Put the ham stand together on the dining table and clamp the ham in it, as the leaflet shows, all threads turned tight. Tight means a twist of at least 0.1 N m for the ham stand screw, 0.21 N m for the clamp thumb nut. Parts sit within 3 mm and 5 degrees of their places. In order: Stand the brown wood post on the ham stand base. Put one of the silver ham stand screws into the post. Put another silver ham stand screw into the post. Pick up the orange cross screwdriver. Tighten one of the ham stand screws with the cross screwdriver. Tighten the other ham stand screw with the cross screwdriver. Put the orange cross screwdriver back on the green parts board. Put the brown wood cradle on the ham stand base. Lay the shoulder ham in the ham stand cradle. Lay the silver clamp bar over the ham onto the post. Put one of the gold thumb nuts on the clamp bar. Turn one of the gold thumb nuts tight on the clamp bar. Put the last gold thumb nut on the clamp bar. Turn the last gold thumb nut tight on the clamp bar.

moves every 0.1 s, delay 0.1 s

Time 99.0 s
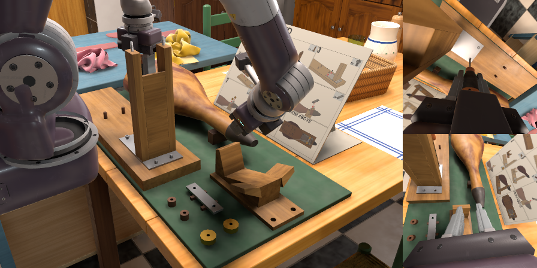C530 R522598434480567572578466553030e495504379 L465593473500600500424500565030e432475459

L499501500
L499501500500501500500
hold
hold
L499498500
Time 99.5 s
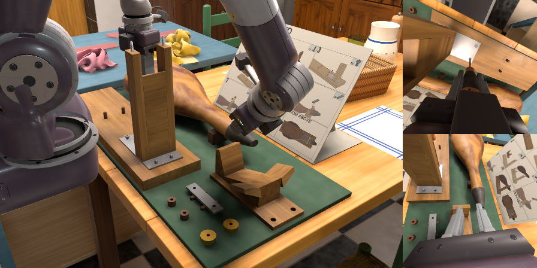C530 R521598433480567572578466553030e495504379 L465593473500600500427500568030e432475459

L499495500501496500500
L499495500501478500500
L499497500500459500500
L499498500500450500500
L499499500500449500500
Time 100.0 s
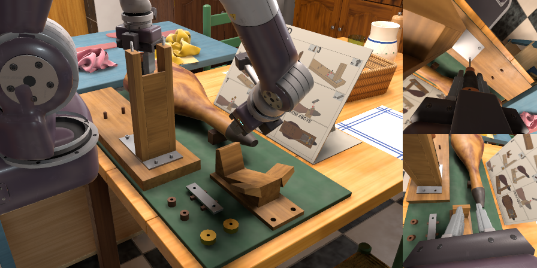C530 R521598433480567572578466553030e495504379 L465591473500600500403500523030e431474458

L499499500500449500500
L499499500500448500500
L499499500500448500500
L499499500500448500500
L499499500500449500500
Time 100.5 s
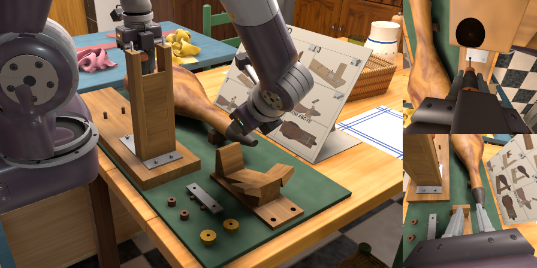C530 R521598433480567572578466553030e495504379 L465591473500600500434500425030e430475458

L499500500500449500500
L499500500500448500500
L499500499500448500500
L499500499500448500500
L499500500500449500500
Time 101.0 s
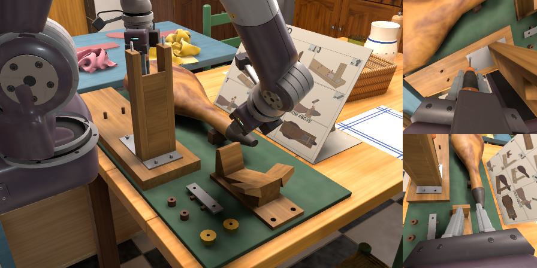C530 R521598434480567572578466553030e495504379 L465592473500600500516500401030e431475458

L499500500500448500500
L499500500500451500500
L499500500500470500500
L499501500
L499502499
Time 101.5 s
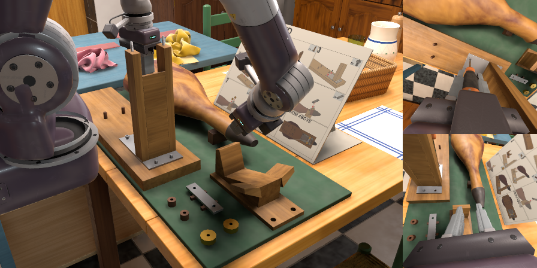C530 R521598433480567572578466553030e495504379 L465592473499600500573500431030e431475459

L499503499500504500500
L499504500500525500500
L499505500499547499500
L499505500499558499500
L499505499500560500500
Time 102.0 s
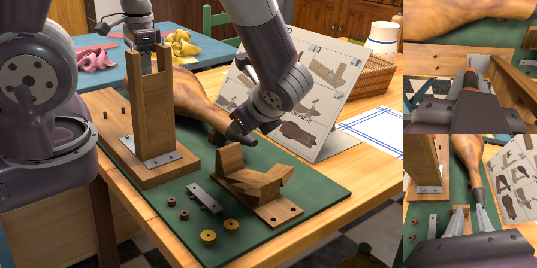C530 R521598433480567572578466553030e495504379 L465592473500600500523500403030e431475459

L499505499500560500500
L499505499500561500500
L498505500500561500500
L498505500499561500500
L498505500499560500500
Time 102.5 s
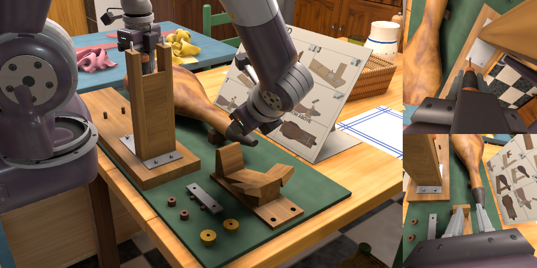C530 R521598433480567572578466553030e495504379 L465592473500600500416500446030e431475459

L498505499500560500500
L498505499500561500500
L498505500500561500500
L498505500500561500500
L498504500500556500500
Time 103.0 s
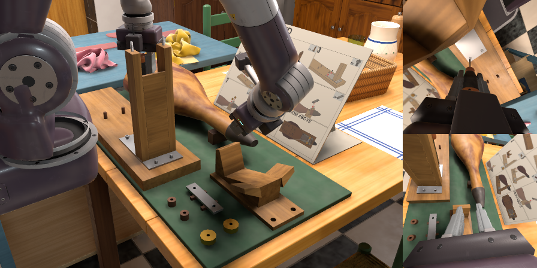C530 R521598433480567572578466553030e495504379 L465592473500600500409500542030e431475459

L498504500500536500500
hold
hold
hold
L498500500
L499497501500496500500
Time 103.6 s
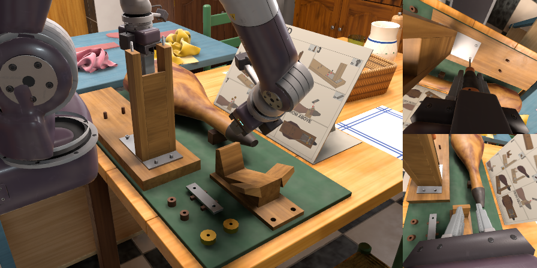C530 R522598433480567572578466553030e495504379 L465592473500600500426500568030e431475458

L499496501500475500500
L499497500500453500500
L498499499500444500500
L499499500501441500500
L499499500501441500500
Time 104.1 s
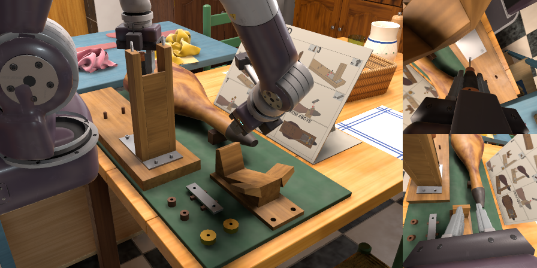C530 R521598433480567572578466553030e495504379 L465591473500600500400500493030e430475458

L499499500500441500500
L498499500499441500500
L498500500500440500500
Re499500500 L498500499500440500500e504499502
L499500499500441500500
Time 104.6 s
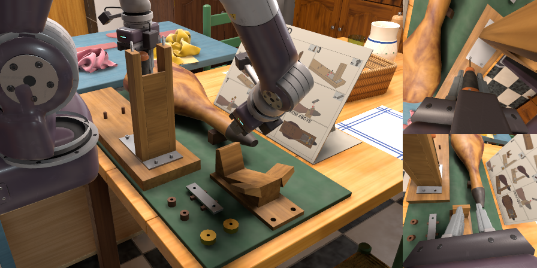C530 R522598434480567572578466553030e495504379 L465591473500600500474500404030e430475458

L499500500500441500500
L499500499500442500500
L499500499500441500500
L499500499500445500500
L498501500500466500500
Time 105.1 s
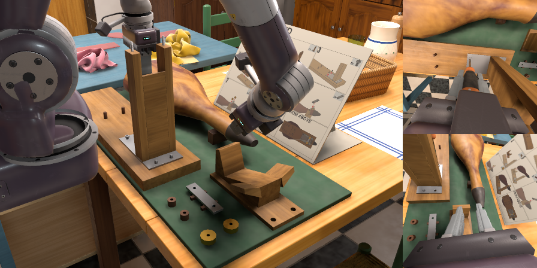C530 R521598433480567572578466553030e495504379 L465592473499600500570501428030e431475459

L499501500500488499500
L499501500
L499503499500504500500
L499503500500525500500
L499504500499548500500
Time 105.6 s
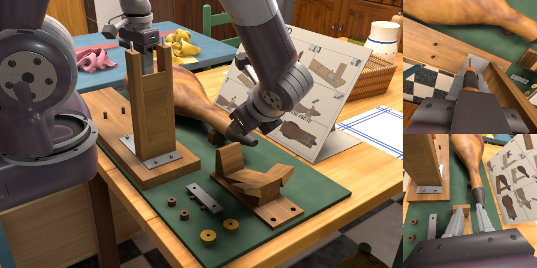C530 R521598433480567572578466553030e495504379 L465592473500600500562501422030e431475459

L499504500499558500500
L499504500500560500500
L499504499500561500500
L499504499500561500500
L499504500499560500500
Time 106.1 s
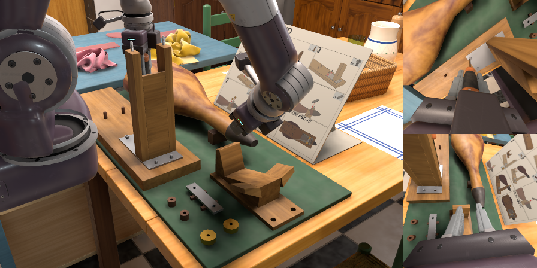C530 R521598433480567572578466553030e495504379 L465592473500600501448500415030e431475459

L499504500499560500500
L499504499500561500500
L498504499500561500500
L498504500500561500500
L498504500500561500500
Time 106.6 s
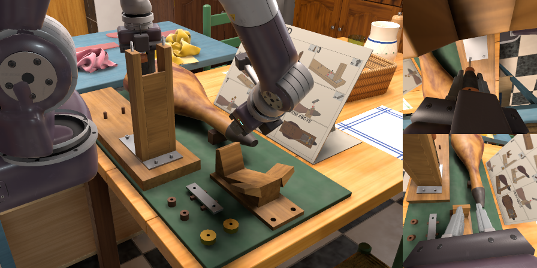C530 R521598433480567572578466553030e495504379 L465592473501600500400501510030e431475459

L499504499500561500500
L499504499501557500500
L498504500500536500500
hold
hold
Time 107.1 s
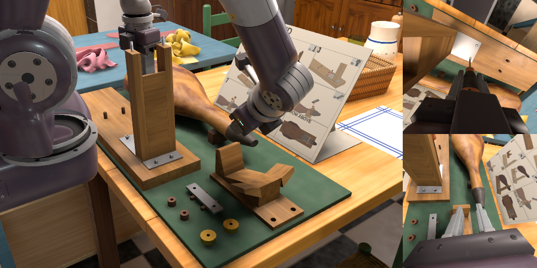C530 R521598433480567572578466553030e495504379 L465592473501600499426501568030e431475459

hold
L499500500
L499496500501496501500
L499496500501475500500
L499497500500453500500
L498499500500443500500
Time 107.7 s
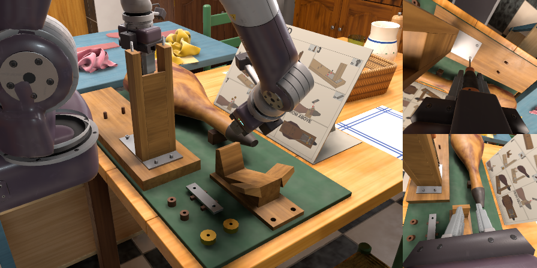C530 R521598434480567572578466553030e495504379 L465591473500600500407500537030e430475458

L498499501500441500500
L499499500500441500500
L499499500500441500500
L498499500500441500500
L498499499500441500500
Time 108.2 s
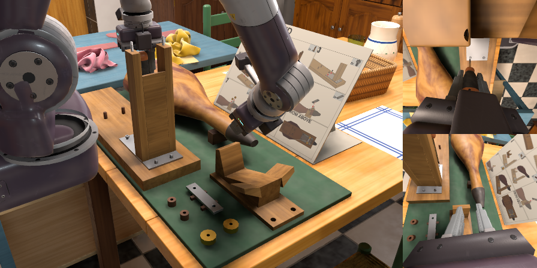C530 R522598434480567572578466553030e495504379 L465591473500600500419500441030e430475458

L498500499500441500500
L498500499500441500500
L499500499500441500500
L499500499500441500500
L499500499500441500500
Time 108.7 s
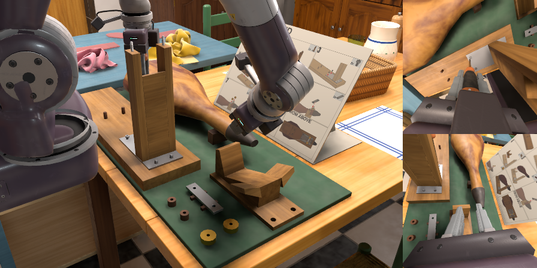C530 R521598434480567572578466553030e495504379 L464592473500600500517500401030e430475458

L499500499500445500500
L499501499500465500500
hold
L499501500500498499500
L499502500500504499500
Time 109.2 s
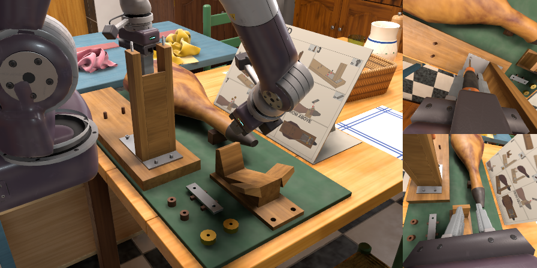C530 R522598433480567572578466553030e495504379 L464592473499600500573500432030e431475458

L499503500500525500500
L499503500500547500500
L499503501500558500500
L499503501500560500500
L499503500500560500500
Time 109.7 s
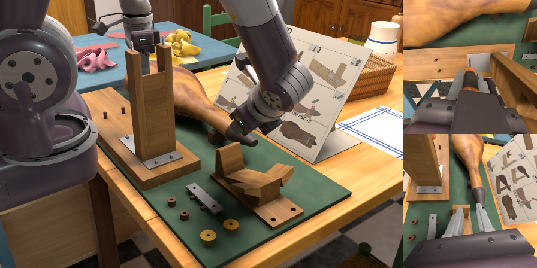C530 R521598433480567572578466553030e495504379 L465592473499600500501500400030e431475459

L499503500500560500500
L499503500500561500500
L499503500500560500500
L499503500500560500500
L499503500500560500500
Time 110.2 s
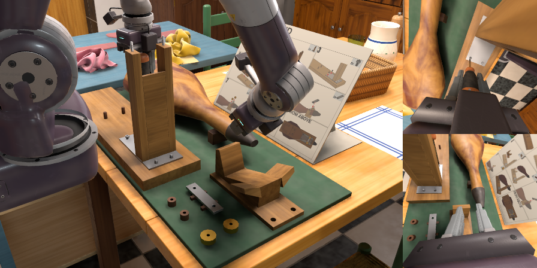C530 R521598433480567572578466553030e495504379 L465592473500600500416500445030e431476459

L499503499500560500500
L499503499500560500500
L499503499500561500500
L498503499500556500500
L498503500500535500500
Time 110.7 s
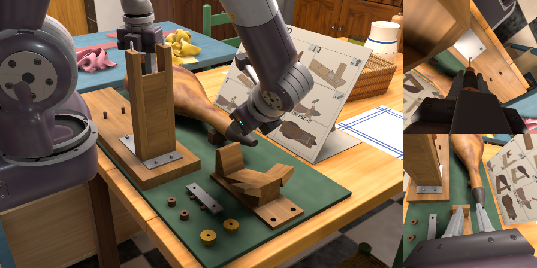C530 R521598433480567572578466553030e495504379 L465592473500600500414500551030e431476459

L498503500500513500500
hold
hold
L499499500
L499496501500496500500
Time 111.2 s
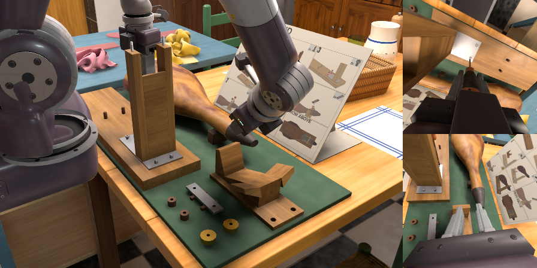C530 R522598433480567572578466553030e495504379 L465592473500600500426500568030e431476458

L499495501500475500500
L498497500500453500500
L498498500500443500500
L498499501500441500500
L498499501500441500500
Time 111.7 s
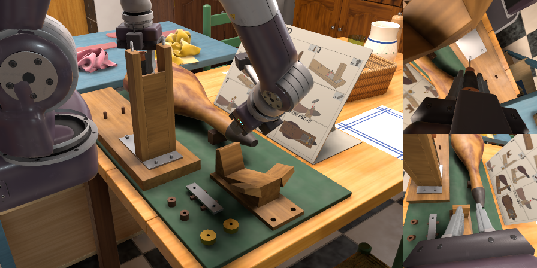C530 R521598433480567572578466553030e495504379 L465591474500600500400500493030e430475458

L498499500500441500500
L498499499500441501500
L498500499500441501500
L498500499500441500500
L498499499500441500500
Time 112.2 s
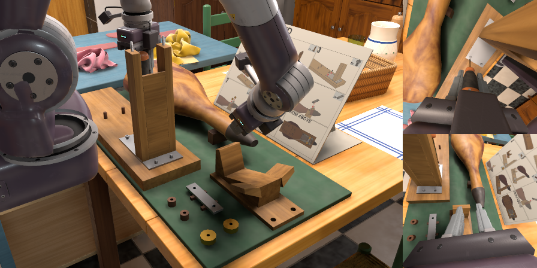C530 R522598434480567572578466553030e495504379 L464591473500600500473500404030e430475458

L498499498500441500500
L498500498500441500500
L499501498500441500500
L500500499500445500500
L499501499500466500500
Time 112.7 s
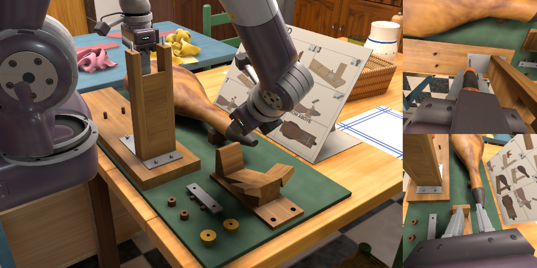C530 R522598433480567572578466553030e495504379 L464592473499600500565500424030e430475458

L499501499500488499500
L499501500
L499501500500504500500
L499502500500525500500
L498503501500547500500
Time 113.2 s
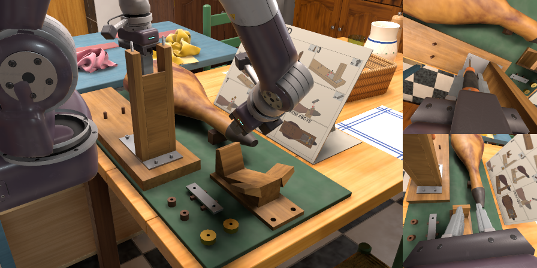C530 R521598433480567572578466553030e495504379 L464592473500600500554500416030e430475458

L499503501500558500500
L499503501501560500500
L499503501501560500500
L499503501500560500500
L500503501500561500500
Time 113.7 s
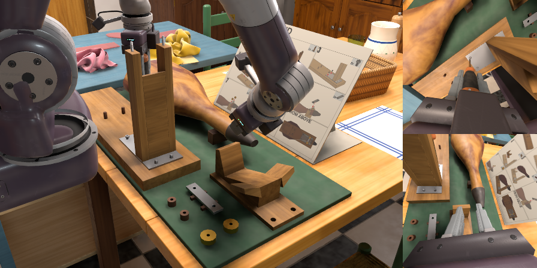C530 R521598433480567572578466553030e495504379 L464592473500600500458499409030e430476459

L500503501500560500500
L500503500501561499500
L500503500501561499500
L500503500500560499500
L500502499500560499500
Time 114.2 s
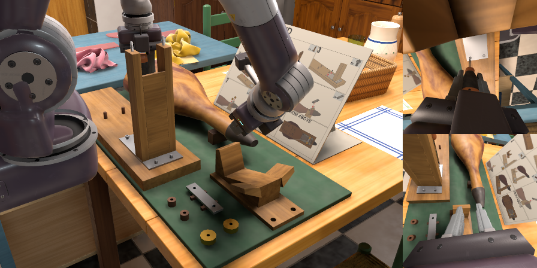C530 R521598433480567572578466553030e495504379 L465592474500600500400500510030e431476459

L500502499500560499500
L500502499500556500500
L499502499500536499500
L499502499500513499500
hold
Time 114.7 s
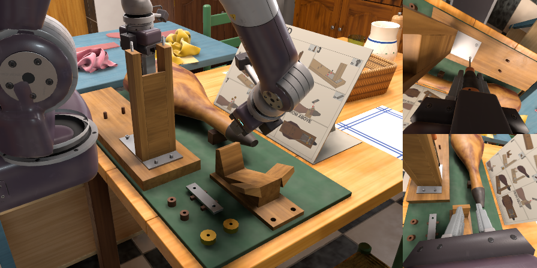C530 R521598433480567572578466553030e495504379 L465592473500600500426500568030e431476459

hold
L499499500
L499495500500496500500
L498495501500475500500
L498497501500453500500
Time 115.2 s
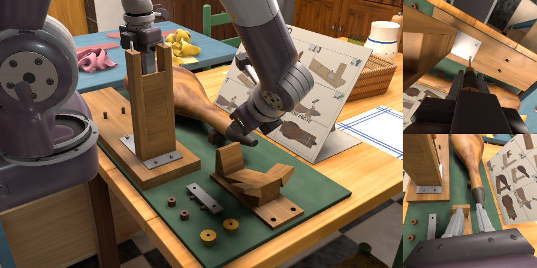C530 R522598434480567572578466553030e495504379 L465591474500600500417500555030e430475458

L497499500500443500500
L497499500500441500500
L497499500500441500500
L498499500500441501500
L498499499500441501500
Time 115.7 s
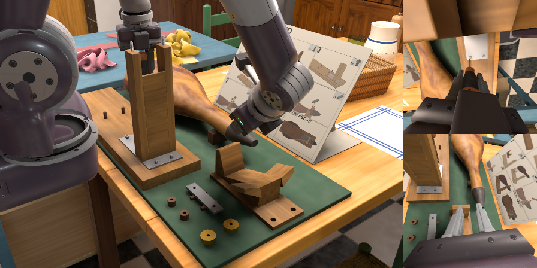C530 R521598433480567572578466553030e495504379 L465591474500600500413500450030e429475458

L498500498500441500500
L497500498500441500500
L498499499500441500500
L499499499500441500500
L499500498500440500500
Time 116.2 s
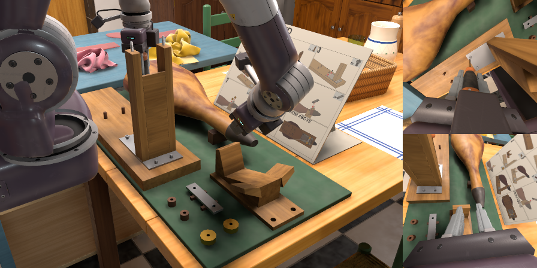C530 R521598433480567572578466553030e495504379 L464591473500600500506500400030e429475458

L499500498500441500500
L499500498500445500500
L499501499500466500500
L499502499500488500500
hold
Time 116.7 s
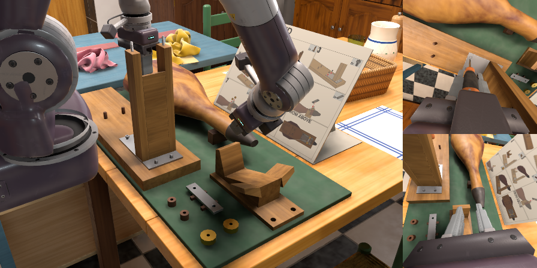C530 R521598434480567572578466553030e495504379 L464592472499600500573500432030e430476458

L500501500500504499500
L499501501500525499500
L499501502500547499500
L499501502501557500500
L500501502501559499500
